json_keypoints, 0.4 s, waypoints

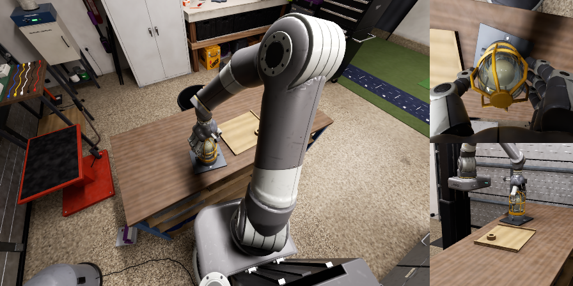R 492 61 150, 0 0 -100, -32 95 0, 102, tips 0 -63 176, 30 55 178, 0 62 178, -30 54 178. Camera 11 139 839, 57 -14 -81, -25 -97 0
{"arm": {"points": [491.5, 60.6, 269.8, 511.4, 2.8, 149.8, 472.4, 118.3, 149.7], "thumb": [0.0, -63.2, 175.9], "index": [30.3, 55.0, 178.2], "middle": [0.0, 62.0, 177.9], "ring": [-30.3, 54.4, 178.1]}}

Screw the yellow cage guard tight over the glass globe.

{"arm": {"points": [491.8, 60.9, 269.7, 465.6, 13.9, 149.8, 518.5, 107.3, 149.6], "thumb": [0.0, -47.1, 175.9], "index": [30.3, 46.9, 178.0], "middle": [0.0, 52.1, 178.4], "ring": [-30.3, 46.1, 177.9]}}
